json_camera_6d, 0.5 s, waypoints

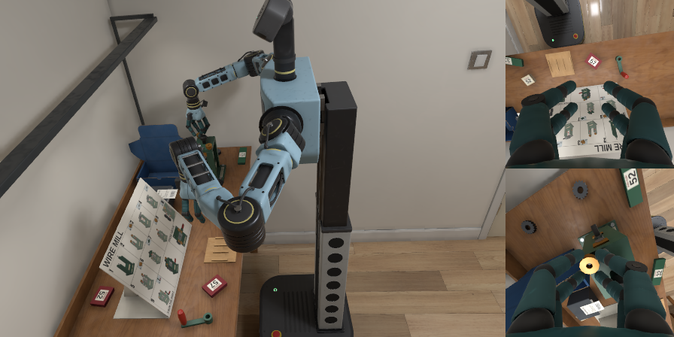R -250 -169 1754, 9 80 59, 87 23 -43, 14, tips 19 -15 131, 19 15 131, -19 15 132, -19 -15 131. L -161 131 1121, 9 80 59, -19 59 -78, 37, tips 19 27 131, 19 -26 131, -19 -26 131, -19 26 131. Base. Camera 1897, -8 -80 -59
{"right": {"position": [-0.250, -0.169, 1.754], "rotation": [0.481, -0.556, 0.678, 0.873, 0.227, -0.432], "gripper": 0.014, "thumb": [0.019, -0.015, 0.131], "index": [0.019, 0.015, 0.131], "middle": [-0.019, 0.015, 0.132], "ring": [-0.019, -0.015, 0.131]}, "left": {"position": [-0.161, 0.131, 1.121], "rotation": [0.978, 0.041, -0.204, -0.188, 0.594, -0.782], "gripper": 0.037, "thumb": [0.019, 0.027, 0.131], "index": [0.019, -0.026, 0.131], "middle": [-0.019, -0.026, 0.131], "ring": [-0.019, 0.026, 0.131]}, "base": [0.000, 0.000, 0.000]}

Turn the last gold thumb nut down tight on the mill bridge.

{"right": {"position": [-0.250, -0.162, 1.758], "rotation": [0.771, -0.430, 0.470, 0.631, 0.414, -0.656], "gripper": 0.001, "thumb": [0.019, -0.007, 0.130], "index": [0.019, 0.005, 0.128], "middle": [-0.019, 0.005, 0.129], "ring": [-0.019, -0.006, 0.128]}, "left": {"position": [-0.160, 0.131, 1.121], "rotation": [0.978, 0.040, -0.205, -0.188, 0.595, -0.781], "gripper": 0.037, "thumb": [0.019, 0.027, 0.131], "index": [0.019, -0.026, 0.131], "middle": [-0.019, -0.027, 0.132], "ring": [-0.019, 0.026, 0.131]}, "base": [0.000, 0.000, 0.000]}
